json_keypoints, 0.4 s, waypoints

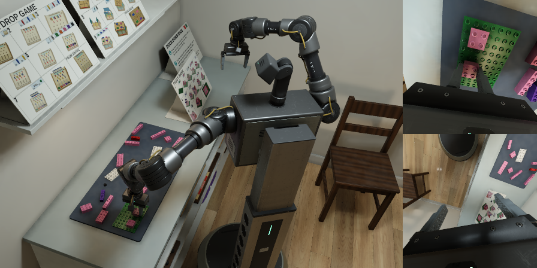R 453 61 1298, 0 0 -100, 0 100 0, 110. L -9 612 840, 0 0 -100, 52 85 0, 31. Base. Camera -1102 649 2266, 73 -21 -66, -22 -97 6
{"right": {"points": [453.0, 60.6, 1418.5, 452.9, -4.5, 1298.6, 453.0, 125.5, 1298.4]}, "left": {"points": [-9.5, 612.6, 959.8, 3.8, 634.0, 839.7, -22.6, 590.9, 839.8]}, "base": [0.0, 0.0, 0.000]}

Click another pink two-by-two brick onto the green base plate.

{"right": {"points": [452.9, 60.6, 1418.5, 452.9, -4.5, 1298.5, 452.9, 125.5, 1298.4]}, "left": {"points": [-9.5, 612.8, 951.3, -4.0, 621.4, 831.3, -14.6, 604.2, 831.3]}}
